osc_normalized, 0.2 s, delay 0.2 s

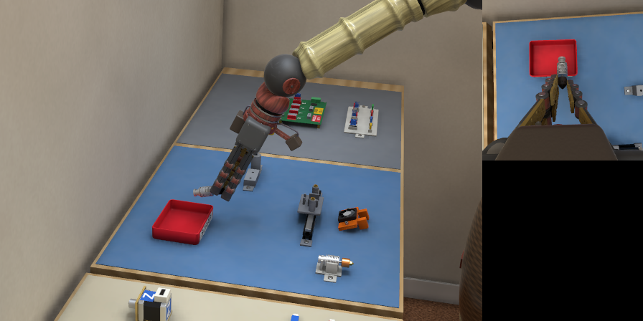R 663 374 99, 39 9 -92, 23 -97 0, 17. Camera 54 1682 844, 36 -83 -43, -91 -42 4

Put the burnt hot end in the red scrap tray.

[0.077, 0.053, -0.020, 0.001, 0.029, 0.004, 1.00]
